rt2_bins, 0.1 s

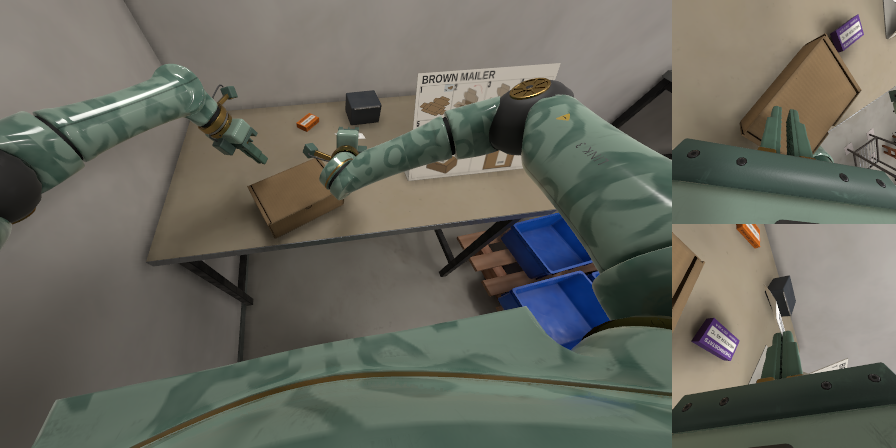R 630 -139 952, 91 -29 -31, 31 -5 95, 0. L 621 106 934, 8 -44 -90, -60 -74 31, 9. Base. Camera 136 -12 1351, 51 -9 -85, -17 -98 0

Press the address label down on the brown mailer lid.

0 118 143 127 127 127 140 255 127 127 130 133 124 119 228 128 128 128
